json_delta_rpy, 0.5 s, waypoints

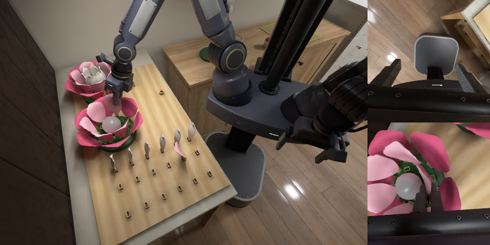R 305 -550 143, 29 -24 -93, -96 -7 -28, 6. L 302 101 203, 0 0 -100, 0 -100 0, 100. Base. Camera 666 -121 684, -55 -22 -80, -39 92 2

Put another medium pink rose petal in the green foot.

{"right": {"position": {"x": 0.3, "y": 0.0, "z": -11.5}, "rotation": {"roll": 0.1, "pitch": -0.4, "yaw": 0.0}, "grip": 0.06}, "base": {"forward": -0.1, "left": 0.0, "turn_left": 0.0}}
